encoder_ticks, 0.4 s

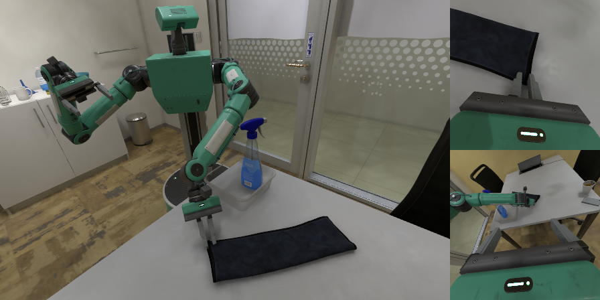R joints 44 45 -4 121 -93 82 5, 560 -246 1102, 53 73 -43, 75 -64 -16, 110. L joints 89 6 -121 48 -112 49 75, 888 116 768, 63 16 -76, 24 -97 -1, 14. Torso joints 520. Camera 1304 172 1322, -86 2 -51, 6 100 -6
2552,2557,2006,3419,989,2982,2107,110,3065,2121,675,2595,774,2600,2907,14,520

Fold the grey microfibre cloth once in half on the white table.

2552,2557,2005,3419,989,2982,2107,110,3064,2126,679,2597,779,2597,2903,7,520
